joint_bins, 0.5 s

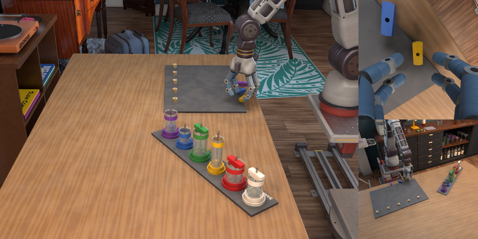R joints -8 13 128 0 38 -134, 703 55 45, 1 0 -100, -78 62 -1, 42, tips 18 -29 147, 18 29 147, -18 29 146, -18 -29 147. Torso joints 344. Base. Camera 943 1577 772, -1 -88 -48, -100 0 1

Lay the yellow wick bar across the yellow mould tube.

128 131 129 128 124 128 57 128 134 128 128 122 128 128 123 128 128 134 128 128 128 128 128
